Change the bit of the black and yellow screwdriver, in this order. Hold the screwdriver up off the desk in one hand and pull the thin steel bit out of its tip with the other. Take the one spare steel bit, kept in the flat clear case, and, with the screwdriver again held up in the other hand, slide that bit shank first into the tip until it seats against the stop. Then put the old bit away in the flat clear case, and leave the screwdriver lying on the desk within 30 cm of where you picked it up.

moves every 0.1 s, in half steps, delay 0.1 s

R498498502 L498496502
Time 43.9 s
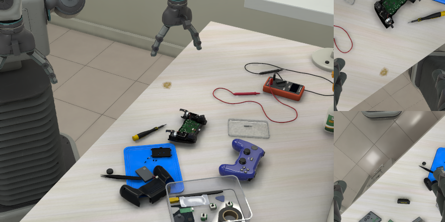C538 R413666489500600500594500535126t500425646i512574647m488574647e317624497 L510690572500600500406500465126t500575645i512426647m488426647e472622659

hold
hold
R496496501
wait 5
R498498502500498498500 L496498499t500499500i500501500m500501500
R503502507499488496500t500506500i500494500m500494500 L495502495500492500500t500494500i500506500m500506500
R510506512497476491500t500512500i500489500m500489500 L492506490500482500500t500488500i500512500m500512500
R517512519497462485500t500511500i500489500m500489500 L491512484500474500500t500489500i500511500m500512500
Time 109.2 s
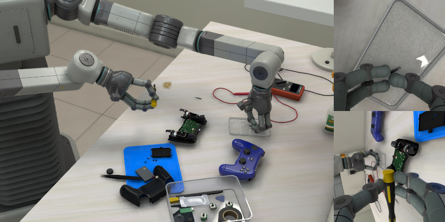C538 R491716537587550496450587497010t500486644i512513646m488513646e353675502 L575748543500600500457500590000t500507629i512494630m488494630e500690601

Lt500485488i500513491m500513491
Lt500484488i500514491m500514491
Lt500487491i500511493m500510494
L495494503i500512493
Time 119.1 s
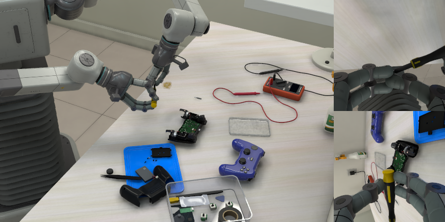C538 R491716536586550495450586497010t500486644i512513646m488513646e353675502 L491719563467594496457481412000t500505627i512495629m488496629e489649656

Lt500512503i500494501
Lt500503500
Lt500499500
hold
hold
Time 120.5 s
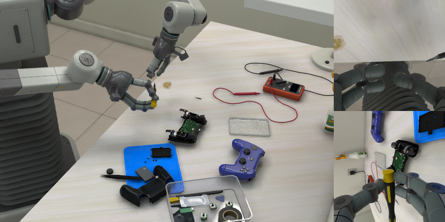C538 R491716537586550496450586497010t500486644i512513646m488513646e353675502 L492720579468595496461483410011t500514630i512486631m488487631e478640667

L550518505517448485500
L556518496515440482500e518496477
L558520492516438480500e521500475
L558520492514436480500e523498472
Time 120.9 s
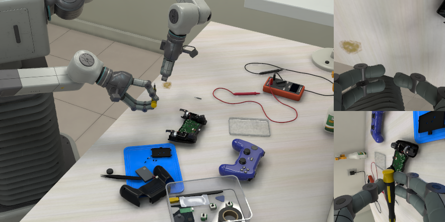C538 R491716536586550496450586497010t500486644i512513646m488513646e353675502 L502725581478598497494496400011t500514630i512486631m488487631e478637665

L558520492510436479500e521498471
L556520492507440481500e521502473
L552526495505448483500e523508472
L545530500502462486500
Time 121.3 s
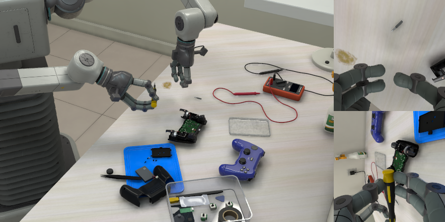C538 R491716537586550496450586497010t500486644i512513646m488513646e353675502 L516730579493600499539502408011t500514630i512486631m488487631e482636660

L535532506501476492500
L523530510
L515522509
L505510505500500498500
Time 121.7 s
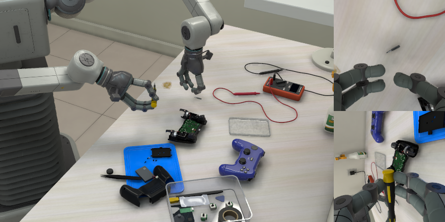C538 R491716537586550496450586497010t500486644i512513646m488513646e353675502 L524737580499600500557501418011t500514630i512486631m488487631e485638656

hold
hold
hold
hold
L501506504
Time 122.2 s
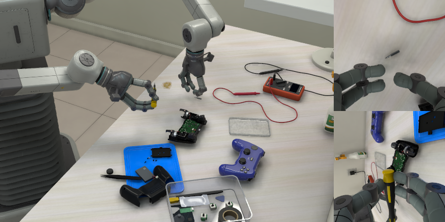C538 R491716537586550496450586497010t500486644i512513646m488513646e352675502 L525739580500600500557500418011t500514630i512486631m488487631e486639656

L507516507
L510526510
L511528508
L505524505
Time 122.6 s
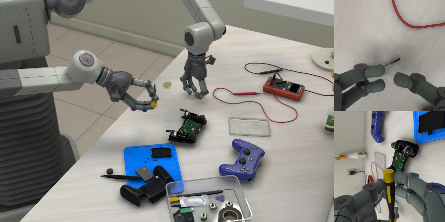C538 R491716537586550496450586497010t500486644i512513646m488513646e353675502 L527744582500600500557501418011t500514630i512486631m488487631e487640655

L501518504
L500510502
L498504502
hold
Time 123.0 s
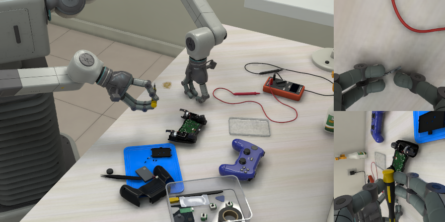C538 R491716537586550496450586497010t500486644i512513646m488513646e353675502 L528748582500600500557501418011t500514630i512486631m488487631e488642654

hold
Lt500495500i500505500m500505500
L498500502
Li500505500m500505500
Lt500496500i500505500m500505500
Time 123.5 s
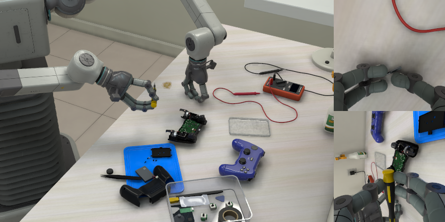C538 R491716537586550496450586497010t500486644i512513646m488513646e353675502 L528748582500600500557500418004t500511629i512489630m488490630e488642654

Li500505500m500504500
Lt500497500
Lt500498498i500502499m500503499
Lt500491493i500508495m500508495
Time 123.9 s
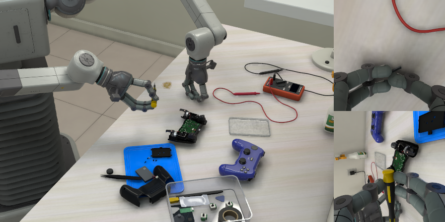C538 R491716537586550496450586497010t500486644i512513646m488513646e353675502 L528748582500600500557500418000t500507629i512495630m488495630e488642654

Lt500485488i500513491m500513491
Lt500484488i500513491m500513491
Li500513492
Lm500511493
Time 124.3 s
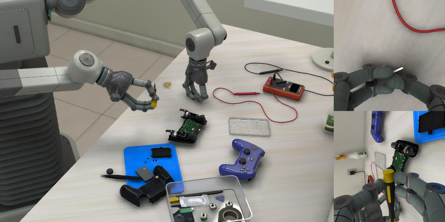C538 R491716537586550496450586497010t500486644i512513646m488513646e353675502 L528748582500600500557500418000t500503627i512497629m488500627e488642654

Lt500488492i500512494m500509495
Lt500488491i500512493
Lt500487490i500513492m500510493
Lt500486490m500511493
Lt500486489i500514491
